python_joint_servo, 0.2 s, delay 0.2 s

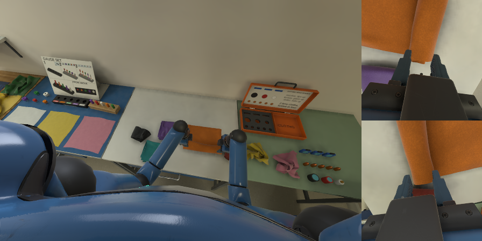R joints -1 -3 102 9 -93 -88, 442 -177 873, 11 15 -98, 99 0 11, 40. L joints -23 3 96 6 -90 -67, 445 34 872, 10 -16 -98, -100 0 -10, 39. Torso joints 776. Base. Head 10 58. Camera 98 12 1688, 52 9 -85, 17 -98 0
right.servo_j([-0.014, -0.049, 1.787, 0.152, -1.629, -1.544])
right.gripper.move(0.040)
left.servo_j([-0.402, 0.046, 1.679, 0.110, -1.572, -1.169])
left.gripper.move(0.039)
torso.move(0.776)
base.move(0.000, 0.000, 0.000)
head.move(0.174, 1.013)

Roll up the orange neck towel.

right.servo_j([-0.039, -0.089, 1.824, 0.124, -1.588, -1.525])
right.gripper.move(0.037)
left.servo_j([-0.438, 0.015, 1.712, 0.069, -1.548, -1.136])
head.move(0.176, 1.013)
